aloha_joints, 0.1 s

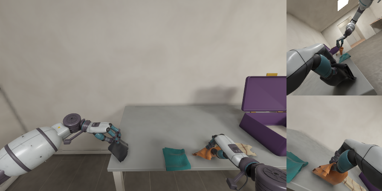R joints 45 87 -43 137 -14 -49 97, 626 -357 917, 59 0 -81, 81 0 59, 0, tips 17 44 154, 34 58 153, 5 65 156. L joints 70 53 -44 97 -49 62 106, 673 157 912, 1 -60 -80, 0 80 -60, 0, tips 21 -48 152, 30 -67 154, 5 -66 153. Torso joints 403. Base. Head 0 24. Camera 239 0 1389, 91 0 -41, 0 -100 0
[1.229, 0.930, -0.760, 1.696, -0.850, 1.089, 1.849, 0.00, 0.021, -0.048, 0.152, 0.030, -0.067, 0.154, 0.005, -0.066, 0.153, 0.791, 1.525, -0.753, 2.395, -0.249, -0.864, 1.696, 0.00, 0.017, 0.044, 0.154, 0.034, 0.058, 0.153, 0.005, 0.065, 0.156, 0.403, 0.000, 0.000, 0.000, 0.000, 0.420]

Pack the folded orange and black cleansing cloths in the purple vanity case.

[1.339, 0.930, -0.828, 1.740, -0.962, 1.085, 1.994, 0.00, 0.024, -0.069, 0.144, 0.029, -0.051, 0.147, 0.006, -0.061, 0.150, 0.894, 1.502, -0.693, 2.379, 0.123, -0.858, 1.441, 0.00, 0.024, 0.077, 0.142, 0.028, 0.044, 0.147, 0.006, 0.053, 0.150, 0.403, 0.000, 0.000, 0.000, -0.001, 0.421]
